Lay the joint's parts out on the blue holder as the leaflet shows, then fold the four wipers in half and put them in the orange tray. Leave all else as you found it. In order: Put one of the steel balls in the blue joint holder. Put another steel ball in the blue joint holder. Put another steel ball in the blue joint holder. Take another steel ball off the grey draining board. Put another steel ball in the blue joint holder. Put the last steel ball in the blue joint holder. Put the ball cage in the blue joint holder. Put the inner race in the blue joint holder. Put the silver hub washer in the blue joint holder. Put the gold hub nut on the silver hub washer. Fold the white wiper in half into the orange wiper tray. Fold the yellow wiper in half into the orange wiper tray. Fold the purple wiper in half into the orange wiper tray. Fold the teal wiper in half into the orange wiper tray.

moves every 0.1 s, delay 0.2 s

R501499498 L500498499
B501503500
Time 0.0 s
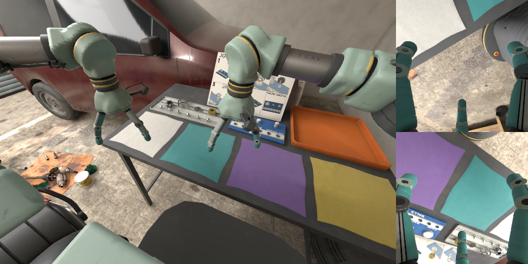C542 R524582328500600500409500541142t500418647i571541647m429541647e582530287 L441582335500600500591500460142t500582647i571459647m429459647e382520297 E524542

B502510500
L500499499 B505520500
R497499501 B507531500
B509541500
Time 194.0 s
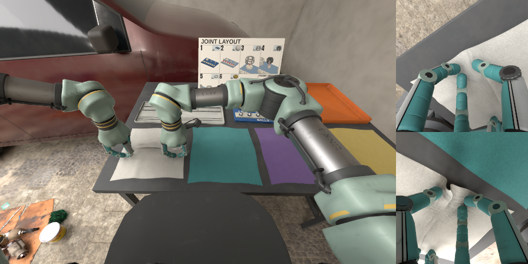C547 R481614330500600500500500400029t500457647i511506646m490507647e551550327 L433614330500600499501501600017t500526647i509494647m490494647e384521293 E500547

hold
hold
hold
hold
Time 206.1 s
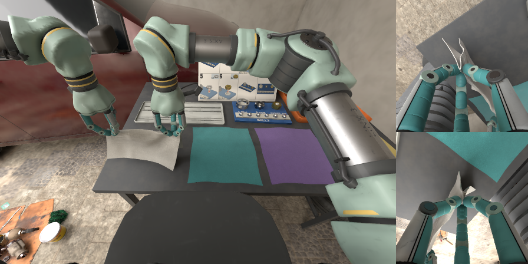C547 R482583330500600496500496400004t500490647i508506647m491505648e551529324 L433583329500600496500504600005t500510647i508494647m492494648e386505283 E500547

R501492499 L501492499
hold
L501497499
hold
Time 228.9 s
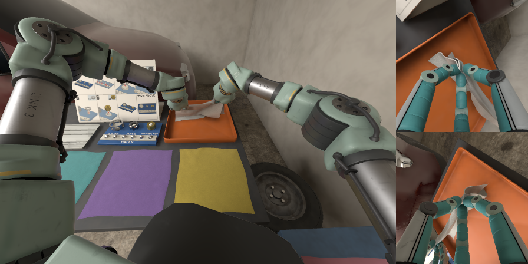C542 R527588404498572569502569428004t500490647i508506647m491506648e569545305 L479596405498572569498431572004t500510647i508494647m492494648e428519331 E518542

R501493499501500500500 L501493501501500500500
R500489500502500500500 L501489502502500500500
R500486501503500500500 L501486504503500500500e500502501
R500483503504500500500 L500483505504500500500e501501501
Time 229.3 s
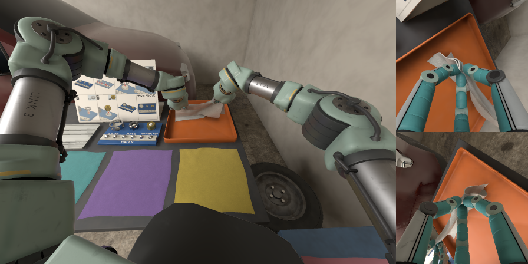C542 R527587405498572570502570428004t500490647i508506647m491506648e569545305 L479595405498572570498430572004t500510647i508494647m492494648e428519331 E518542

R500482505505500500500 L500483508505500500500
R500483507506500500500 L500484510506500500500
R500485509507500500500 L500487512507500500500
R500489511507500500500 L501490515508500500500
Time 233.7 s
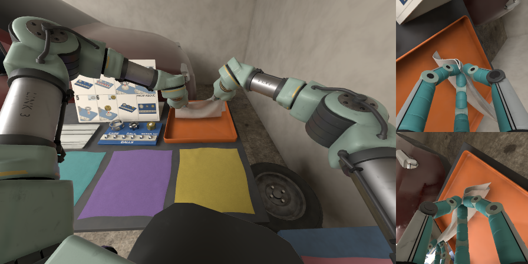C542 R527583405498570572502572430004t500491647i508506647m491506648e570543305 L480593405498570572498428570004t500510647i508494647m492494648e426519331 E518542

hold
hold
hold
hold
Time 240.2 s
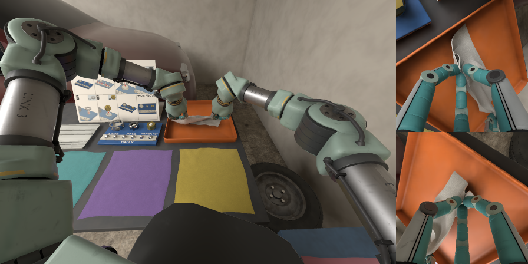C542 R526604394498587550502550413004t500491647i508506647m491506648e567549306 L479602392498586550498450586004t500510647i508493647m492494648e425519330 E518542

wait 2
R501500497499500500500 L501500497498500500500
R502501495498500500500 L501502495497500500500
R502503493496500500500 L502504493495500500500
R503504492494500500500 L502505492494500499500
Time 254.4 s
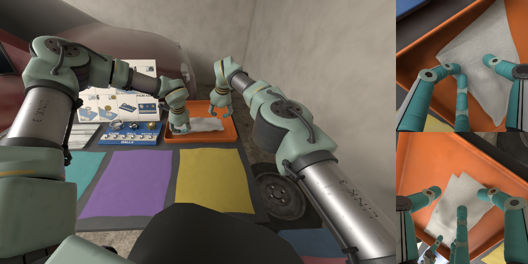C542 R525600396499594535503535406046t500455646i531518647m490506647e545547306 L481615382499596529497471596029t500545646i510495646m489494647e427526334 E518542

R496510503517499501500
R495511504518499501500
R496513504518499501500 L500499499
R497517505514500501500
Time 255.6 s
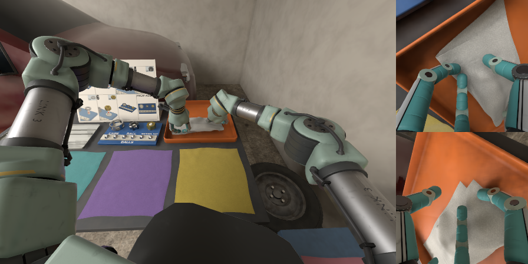C542 R522613401498576564503564424046t500455646i531518647m490506647e564558306 L481615382499596529497471596029t500545646i510495646m490494647e427526334 E518542

hold
hold
hold
R501498499
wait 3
R500499498
R500500498
hold
hold
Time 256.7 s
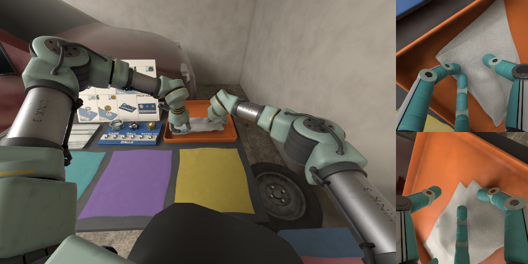C542 R522613402498576564503564424046t500455646i531518647m490506647e564558306 L481615382499596529497471596029t500545646i510495646m490494647e427526334 E518542

hold
Ri500501500
Ri500502500
Ri500503501
R501500498
Ri501504501
hold
Ri501505501
hold
Ri502506501
R500500500
R498500502i503507501 L499498499
R497500503 L498498499
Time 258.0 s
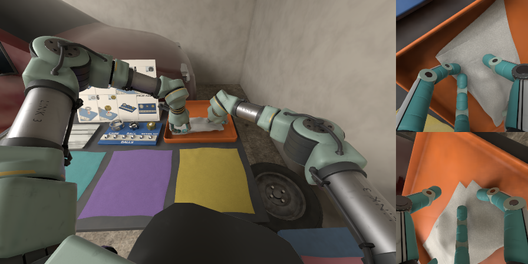C542 R522613402499576565503565424045t500455646i530517647m490506647e564558306 L481615382499596529497471596029t500545646i510495646m490494647e427527334 E518542

R496501504 L497499499
R496501505i502504500 L497499500
R496502505i501502500 L497499500
R497502504i499500500
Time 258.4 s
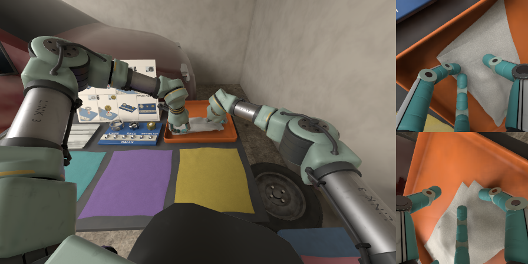C542 R522613403499576565503565424047t500455646i532520647m490506647e562559307 L480615382499596529497471596029t500545646i510495646m490494647e426527334 E518542

R498501502i498499501
Ri496499502
Ri495499502
R500500498i496500502
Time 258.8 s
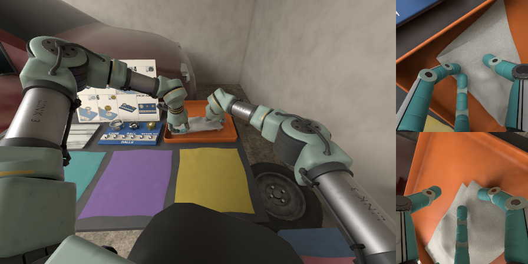C542 R521613405499577564503564423046t500455646i531517646m490506647e558559307 L480615383499596529497471596029t500545646i510495646m490494647e426527334 E518542

Ri498502501
Ri502505499
Ri505508498
R500500500i505508497
R501499502i505508497
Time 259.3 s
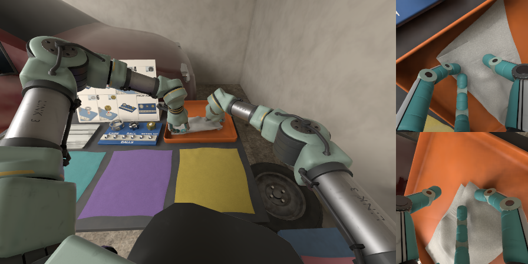C542 R520613405499576564503564424043t500455646i528515648m490506647e558559307 L480615382499596529497471596029t500545646i510495646m490494647e425526333 E518542

R501499504i507508499
R501499505i508506502
Ri503501503
R502500501i496494503
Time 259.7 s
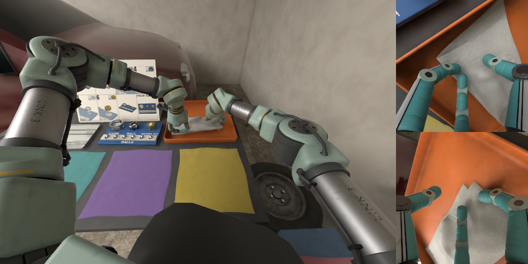C542 R520614406499576564503564424046t500455646i530520644m490506647e556560307 L480615382499596529497471596029t500545646i510495646m490494647e426526333 E518542

Ri495493503
Ri495493502
Ri495495502
Ri498500502
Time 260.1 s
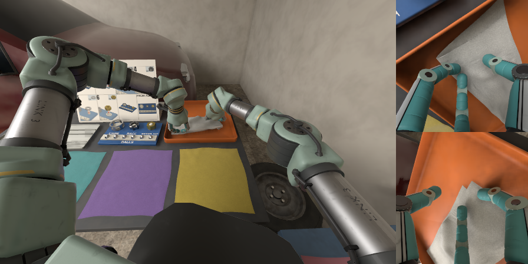C542 R521614408499577564503564423045t500455646i531516646m490506647e554560307 L480615383499596529497471596029t500545646i510495646m490494647e426527334 E518542

Ri501504500
Ri503506499
R501497497i504508497
Ri504509497
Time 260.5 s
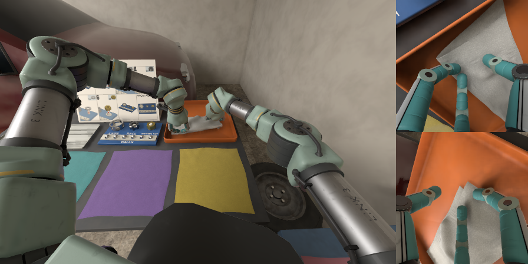C542 R520614407498576564503564424042t500455646i527513648m490506647e554560307 L480615382499596529497471596029t500545646i510495646m490494647e426526333 E518542

Ri504509497
Ri503503500
Ri503499503
Ri499494503
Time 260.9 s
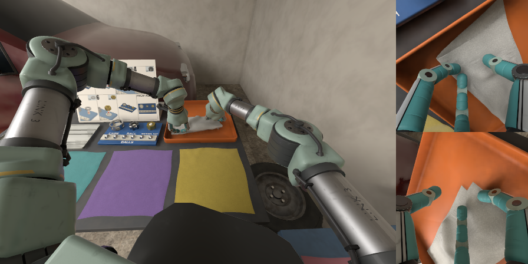C542 R521613407498576564503564424046t500455646i530520644m490506647e554560307 L480615382499596529497471596029t500545646i510495646m490494647e426526333 E518542

Ri496491502
Ri496492502
Ri499500501
Ri501504500
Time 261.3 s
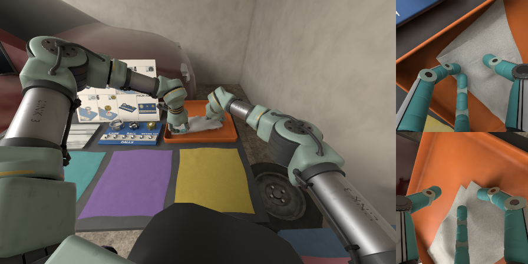C542 R521613407499577564503564424045t500455646i531516647m490506647e554560307 L480615382499596529497471596029t500545646i510495646m490494647e426526333 E518542

Ri502505499
Ri502503499
hold
Rm514492491
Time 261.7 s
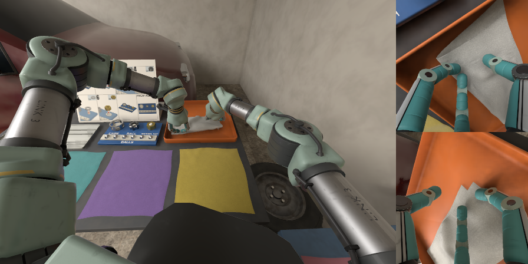C542 R520613407498576564503564424044t500455646i530516647m490506647e554560307 L480615382499596529497471596029t500545646i510495646m490494647e425526333 E518542

Rm515491490
Rm514492490
Rm509495492
Rm506497493
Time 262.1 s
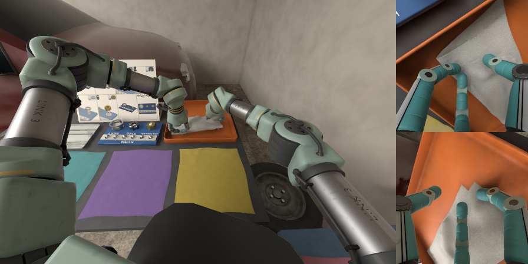C542 R520613407498576564503564424038t500455646i531517647m501499639e554560307 L480615382499596529497471596029t500545646i510495646m490494647e426526333 E518542

Rm504498494
Rm503498494
Rm503498494
Rm502499495
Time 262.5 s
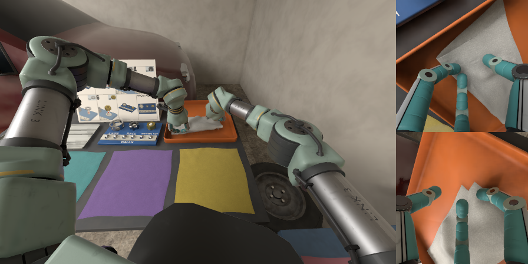C542 R521613407498576564503564424044t500455646i531517647m509495631e554560307 L480615382499596529497471596029t500545646i510495646m490494647e426526333 E518542

Rm501499497
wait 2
R500498500
R499498501
R498499503
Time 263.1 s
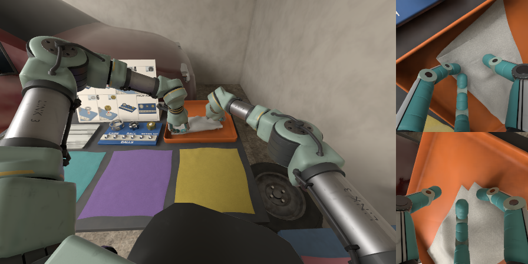C542 R521613407498576564503564424046t500455646i531517647m511494625e554560307 L480615382499596529497471596029t500545646i510495646m490494647e426526333 E518542

R499499503i500501500
R499498503
R499498503i501502500
Ri501503500
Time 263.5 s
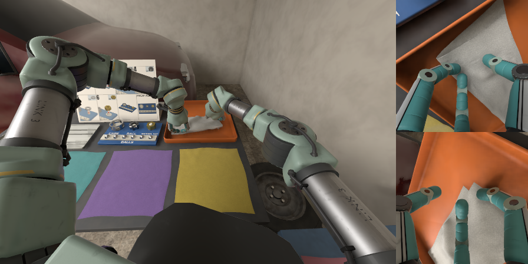C542 R520613409498577564503564424046t500455646i531517646m511493625e551561307 L480615382499596529497471596029t500545646i510495646m490494647e425526333 E518542

Rt500501500i502504500
hold
Ri502503501
Ri502502502
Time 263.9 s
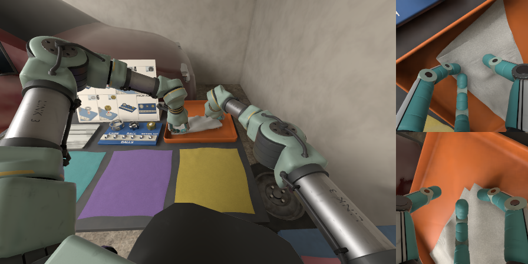C542 R519613410498577564503564423046t500455646i531518646m511493625e546561307 L480615382499596529497471596029t500545646i510495646m490494647e426526333 E518542

hold
R501495496t500501500i502501502 L500496499
R501489495 L500491499
R502479493i501500501 L500484499
R502468489i499499499 L501477498499500500500
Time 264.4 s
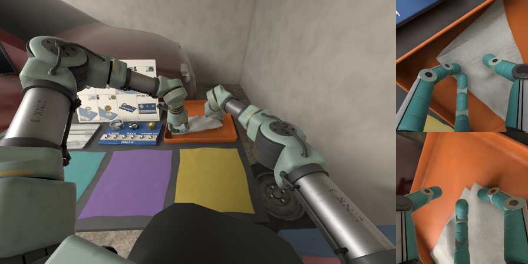C542 R519613410499577564503564423046t500456646i532519648m511493625e546561307 L480615382499596529497471596029t500545646i510495646m490494647e426526334 E518542

R504465482498500501500t500498500 L501472495498500500500
R506468471494500501500 L502469492497499500500
R510476460490500500500 L503471484496499500500
R513483451487500500500 L505476475496500500500
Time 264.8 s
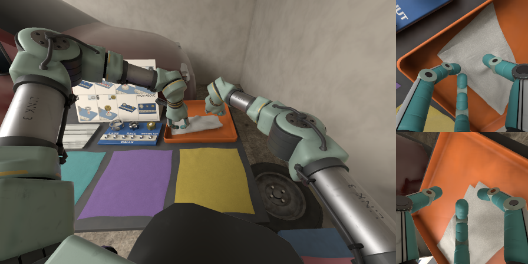C542 R520604407498577564502564423046t500456646i531518647m511493625e553555307 L480608382499596527497473596029t500545646i510495646m490494647e425523332 E518542

R515488447486500499500 L506481466495500500500
R515490445485500499500 L507485460495500500500
R514490445485500499500 L507486458494500500500
R514491445484500500500 L507488457494500500500
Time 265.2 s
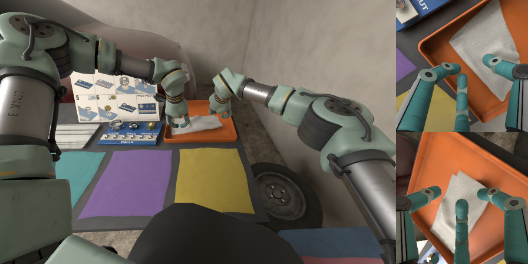C542 R524599392499585553502553415046t500455646i531518647m511493625e567546306 L481600374499597523497477597029t500545646i510495646m490494647e424517329 E518542

R515491445484500500500 L507490457494500500500
R515492445484500500500 L508493457495500500500e499495497
R514494445485500500500 L508497457494500500500e499498499
R513498445486500500500 L507502457494500500500e500501501
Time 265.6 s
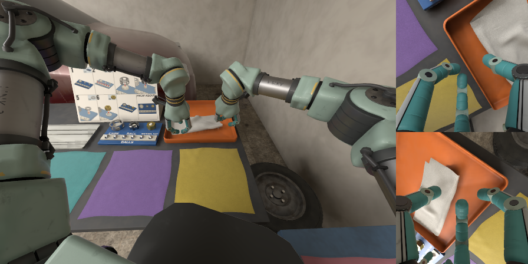C542 R528596374499593538502538407046t500455646i531518647m511493625e578539302 L483597360500599516497484599029t500545646i510495646m490494647e422512326 E518542

R511503445487500499500 L507505457494500500500e502502502
R511507445488500499500 L507508457495500500500
R510510445489500499500 L507508456495500500500
R510511446490500500500 L507509456495500500500
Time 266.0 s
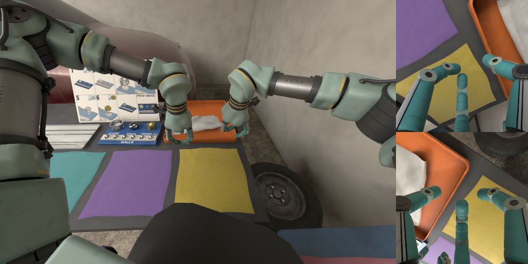C542 R532596358499597525502525403047t500455646i531518647m511493625e587535299 L485598347500599511497489599029t500545646i510495646m490494647e422512326 E518542

R510511446490500500500 L507509457495500500500
R510511446489500500500 L507509458495500500500
R509510447490500500500 L506508462495500500500
R508510451491499500500 L506506466496500499500e508507506
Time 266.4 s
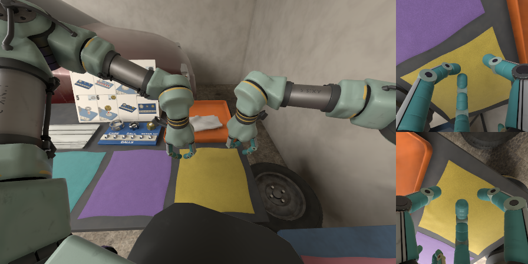C542 R535600337500599512502512401047t500455646i531518647m511493625e595535295 L487601331499600505497495600029t500545646i510495646m490494647e424512327 E518542

R507508458492500500500 L504505471496500500500e506507506
R506506467493500500500 L503504477
R504504478 L502503484498500500500
hold
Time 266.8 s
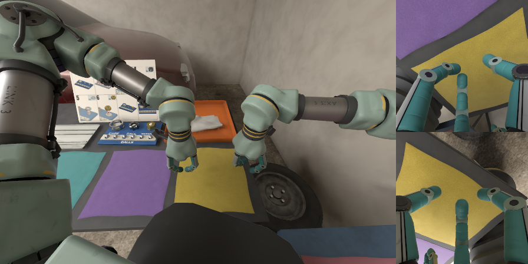C542 R537604322500600502503502400047t500455646i531518647m511493625e601537292 L489604321500600500497500600029t500545646i510495646m490494647e426513328 E518542

R501500494 L501499496
hold
hold
hold
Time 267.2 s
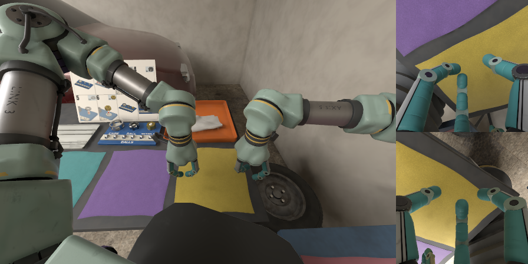C542 R538605318500600499503499400047t500455646i531518647m511493625e603538291 L489605318500600499497501600029t500545646i510495646m490494647e428514329 E518542

hold
hold
R500499500 L500499499
R499500500
L500500499
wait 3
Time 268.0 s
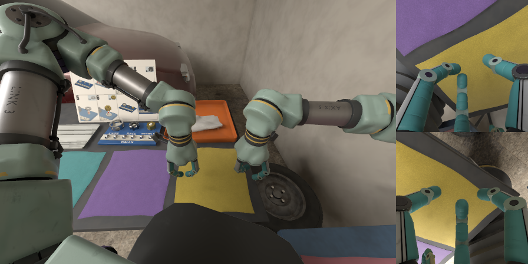C542 R538605318500600499503499400047t500455646i531518647m511493625e602538291 L489604318500600499497501600029t500545646i510495646m490494647e428514329 E518542

Rt500496500i492495499m495503508
Ri493496502m488507512
Ri493496502m487508511
Ri493496502m488507510
Ri491495500m492505507
